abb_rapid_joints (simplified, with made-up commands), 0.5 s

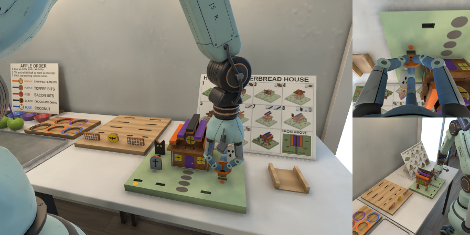R joints 41 30 118 20 23 -118, 330 -286 70, 9 -1 -100, 51 86 4, 9, tips 0 -12 145, 10 5 145, -12 7 146. Torso joints 284. Base. Camera -130 -293 373, 90 27 -34, 28 -96 -2
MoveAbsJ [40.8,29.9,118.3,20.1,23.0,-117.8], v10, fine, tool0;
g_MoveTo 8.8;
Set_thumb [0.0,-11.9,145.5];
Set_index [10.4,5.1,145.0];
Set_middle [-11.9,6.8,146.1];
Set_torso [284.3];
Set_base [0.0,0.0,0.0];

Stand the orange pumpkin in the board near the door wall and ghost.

MoveAbsJ [40.9,30.6,119.4,22.1,20.3,-120.2], v20, fine, tool0;
g_MoveTo 0.0;
Set_thumb [0.0,-8.3,143.8];
Set_index [5.2,4.9,142.4];
Set_middle [-3.5,0.9,141.6];
